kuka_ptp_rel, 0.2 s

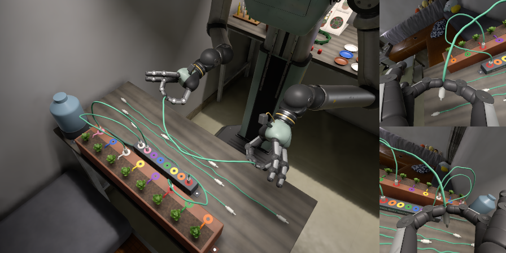R joints -15 16 -38 126 50 -26 54, 520 -160 231, 97 -9 -24, 3 -90 44, 0, tips 0 -5 128, 23 104 128, 0 14 130, -23 103 129. L joints -7 28 -22 129 19 -60 77, 561 221 233, 86 1 -52, -26 -86 -43, 0, tips 0 10 127, 23 -78 145, 0 -6 130, -23 -79 144. Torso joints 809. Base. Camera 967 321 855, -49 -41 -76, -64 77 0

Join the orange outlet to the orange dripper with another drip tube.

R: PTP_REL {A1 1.50, A2 -1.20, A3 -0.70, A4 -3.21, A5 -2.19, A6 3.59, A7 6.63}
R: GRIP(0.0)
L: PTP_REL {A1 -0.09, A2 -2.33, A3 1.16, A4 -4.07, A5 -0.51, A6 8.97, A7 4.68}
